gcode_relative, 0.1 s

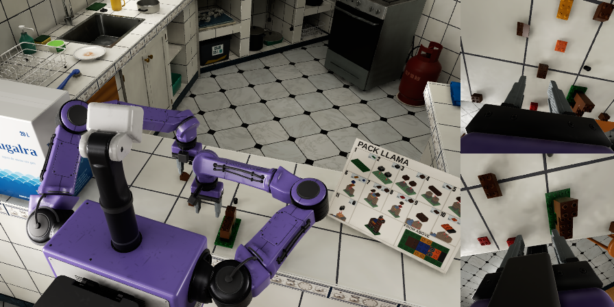R 409 -44 105, 0 0 -100, 9 -100 0, 58. L 526 79 142, 0 0 -100, 8 -100 0, 45. Base. Camera -381 -397 1084, 72 25 -65, 34 -94 2

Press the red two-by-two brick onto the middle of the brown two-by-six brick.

T1 G91 G1 X-11.8 Y15.2 Z-8.7
